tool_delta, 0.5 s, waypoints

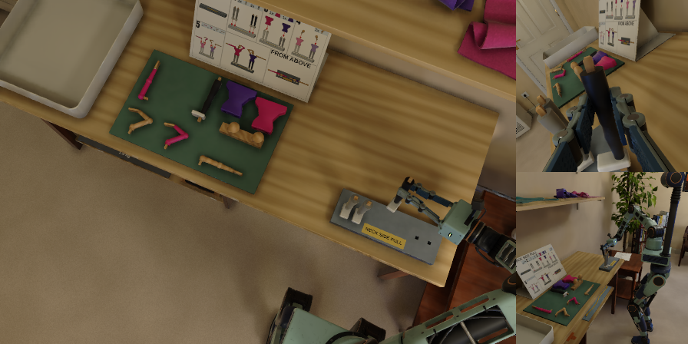R 410 1313 315, -76 22 61, 65 23 73, 22. Base. Camera 1481, 0 96 27, 100 0 0

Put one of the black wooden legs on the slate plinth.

R467458385529513471478 B500500500
